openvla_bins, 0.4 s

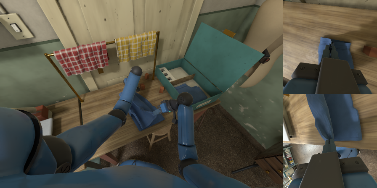R 93 123 714, -57 42 71, 78 0 63, 3. L -116 -47 893, -38 43 82, 86 -15 48, 8. Base. Head 12 53. Camera 782, 0 -61 -79

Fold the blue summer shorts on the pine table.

149 133 152 119 121 128 0 144 131 142 131 117 140 18 128 128 128 128 128
